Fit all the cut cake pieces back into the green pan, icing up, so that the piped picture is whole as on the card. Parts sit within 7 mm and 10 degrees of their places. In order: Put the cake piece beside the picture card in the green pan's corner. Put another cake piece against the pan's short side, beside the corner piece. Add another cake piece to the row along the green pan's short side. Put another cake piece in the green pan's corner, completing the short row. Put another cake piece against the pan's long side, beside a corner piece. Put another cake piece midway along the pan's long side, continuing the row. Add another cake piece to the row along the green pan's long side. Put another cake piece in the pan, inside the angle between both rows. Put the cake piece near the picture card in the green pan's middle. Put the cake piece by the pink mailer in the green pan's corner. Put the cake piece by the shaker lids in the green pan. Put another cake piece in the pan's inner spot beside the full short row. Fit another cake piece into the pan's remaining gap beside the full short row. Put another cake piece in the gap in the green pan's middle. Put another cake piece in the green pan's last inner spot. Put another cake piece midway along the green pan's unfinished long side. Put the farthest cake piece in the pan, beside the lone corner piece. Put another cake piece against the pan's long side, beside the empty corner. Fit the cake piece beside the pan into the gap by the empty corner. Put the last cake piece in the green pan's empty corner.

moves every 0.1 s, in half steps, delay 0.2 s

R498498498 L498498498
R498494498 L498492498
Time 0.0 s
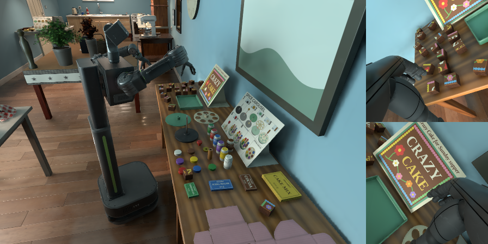C532 R513630623500600500587500550081t513490603i518589604m503590605r489590602l476588586e497576535 L425643689500600500413500451081t513510603i518411604m503410605r489410602l476412586e333620666

R498480498e500482502 L498478498e502480502
R499460496e500464500 L501460496e502462502
R499444496e500450500 L501444496e502448502
R499438496e500446500 L499438496e504444503
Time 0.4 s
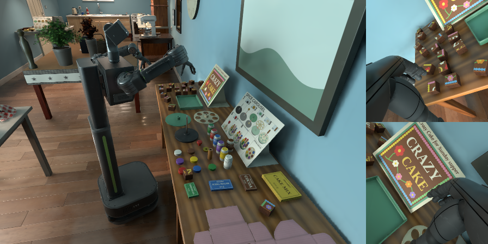C532 R513627623500600500587500550081t513490603i518589604m503590605r489590602l476588586e497573535 L425640689500600500413500451081t513510603i518411604m503410605r489410602l476412586e333617666

R499438496e500446502 L499438496e502444502
R500448498e500448502 L498446498e500446500
R500464498e501458504 L500464498e498454500
hold
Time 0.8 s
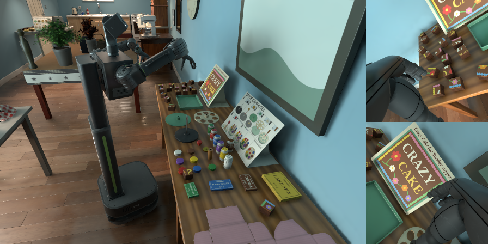C532 R513616623500600500587500550081t513490603i518589604m503590605r489590602l476588586e497563535 L425629689500600500413500451081t513510603i518411604m503410605r489410602l476412586e333608666

hold
hold
hold
hold
R499498496
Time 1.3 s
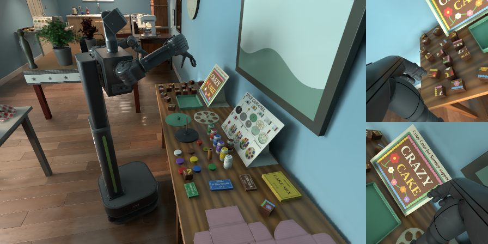C532 R513614623500600500587500550081t513490603i518589604m503590605r489590602l476588586e497560535 L425627689500600500413500451081t513510603i518411604m503410605r489410602l476412586e333605666

Li501500500r500507501l500501501
Lm501500500r500532497l501517506
Li502500500m502500500r501553476l505544499
Lr502548460l506553476
Lr502525458l504537460
Lr501505474
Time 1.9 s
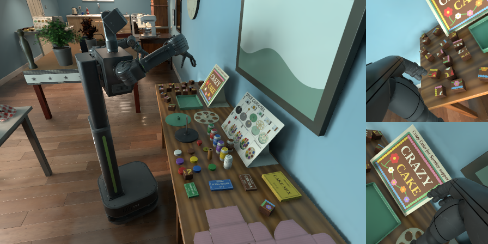C532 R513614623500600500587500550081t513490603i518589604m503590605r489590602l476588586e497560535 L425627689500600500413500451081t513510603i519411604m505410605r491453591l479442591e333605666

Lr500500492
Lr500500496l501500496
R500500490 Lr500500498l501500498
R500502476
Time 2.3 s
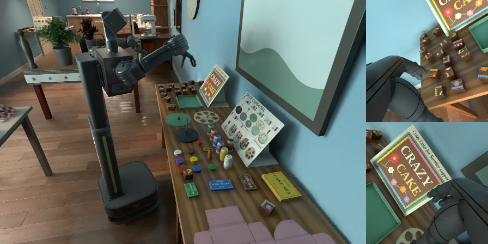C532 R513614623500600500587500550081t513490603i518589604m503590605r489590602l476588586e497560535 L425627689500600500413500451081t513511603i520411604m505410605r491466558l482467552e333605666

R504506448
R506512414
R509516384
R511520364
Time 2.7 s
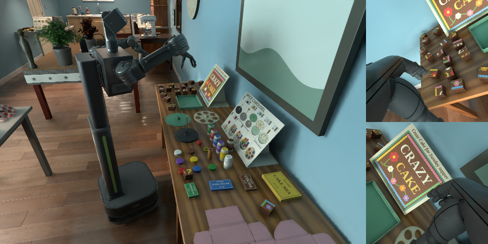C532 R513615618500600500587500550081t513490603i518589604m503590605r489590602l476588586e499560528 L425628689500600500413500451081t513511603i520411604m505410605r492466556l482467551e333605666

R513520354
R513524352
R512524350e488530355
R512524350e476536353
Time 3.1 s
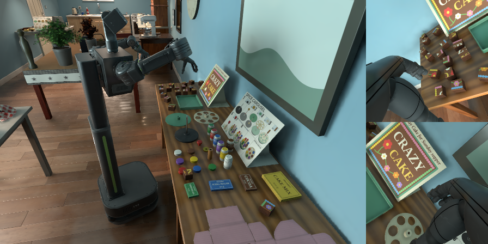C532 R516619592500600501587499550081t513490603i518589604m503590605r489590602l476588586e501563504 L425627689500600500413500451081t513511603i520411604m505410605r492466556l482467550e333605666

R512524350e464548353
R512524350e452562353
R512524350e438574354
R512524350
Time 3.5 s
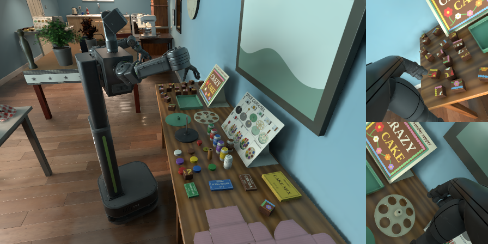C532 R518623570500600501587499550081t513490603i518589604m503590605r489590602l476588586e496571478 L425627689500600500413500451081t513511603i520411604m505410605r492466556l482467550e333605666

R512524350 L498498498
R511524352
R510524355
R511522366
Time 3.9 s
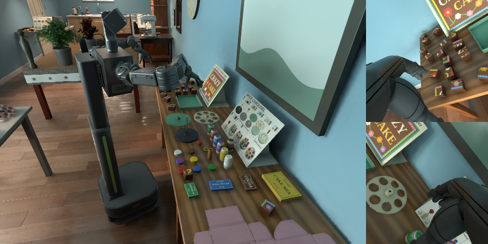C532 R520628541500600501587499550081t513490603i518589604m503590605r489590602l476588586e481588455 L425627688500600500413500451081t513511603i520411604m505410605r492466556l482467550e333605666

R509518388e410572449
R507514418e431542465
R504508448498500500500
hold
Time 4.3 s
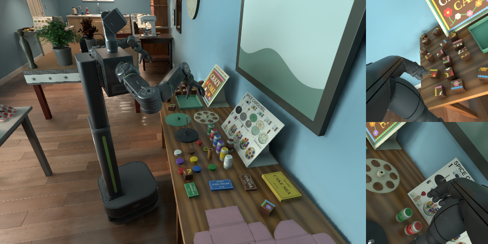C532 R522631522500600501587500550081t513490603i518589604m503590605r489590602l476588586e465602445 L425627688500600500413500451081t513511603i520411604m505410605r492466556l482467550e333604666

R500500490
hold
hold
hold
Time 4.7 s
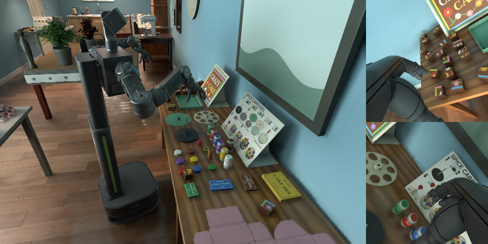C532 R523632518500600500587500550081t513490603i518589604m503590605r489590602l476588586e462604444 L425627688500600500413500451081t513511603i520411604m505410605r492466556l482467550e333604666

hold
hold
R496498497
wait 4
B500503495
B500509487
